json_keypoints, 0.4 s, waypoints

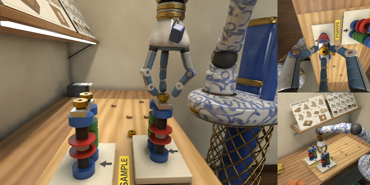R 522 271 215, 1 0 -100, 62 -78 1, 36, tips 0 -26 146, 23 13 146, -23 13 146. Base. Camera 713 600 300, -35 -91 -25, -94 35 4
{"arm": {"points": [521.8, 270.8, 335.3, 504.9, 292.6, 215.2, 539.9, 248.4, 215.5], "thumb": [0.0, -26.2, 146.2], "index": [22.8, 13.0, 146.2], "middle": [-22.8, 12.9, 146.0]}, "base": [0.0, 0.0, 0.000]}

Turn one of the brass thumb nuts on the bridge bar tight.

{"arm": {"points": [522.1, 270.6, 334.9, 493.7, 270.5, 214.9, 551.1, 270.0, 215.0], "thumb": [0.0, -26.3, 146.2], "index": [22.1, 12.8, 146.3], "middle": [-23.6, 13.9, 146.9]}, "base": [0.0, 0.2, 0.000]}
